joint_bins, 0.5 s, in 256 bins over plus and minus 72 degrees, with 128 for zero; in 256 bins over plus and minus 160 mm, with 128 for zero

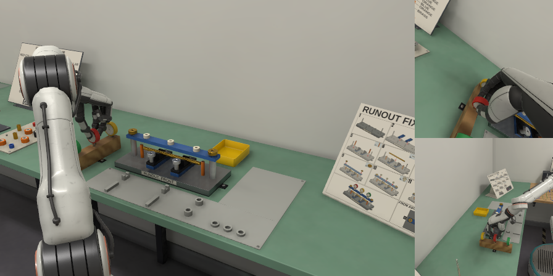R joints -49 30 76 -51 62 49, 599 489 86, 0 0 -100, 100 -1 0, 12, tips 21 50 176, 33 84 178, 9 83 178, -14 57 88, -29 57 79. Torso joints 373. Base. Camera -307 -487 651, 79 45 -42, 49 -87 0

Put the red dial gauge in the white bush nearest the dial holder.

131 121 115 130 146 107 0 128 129 129 128 128 128 128 128 128 127 129 124 127 129 125 128 128 128 128
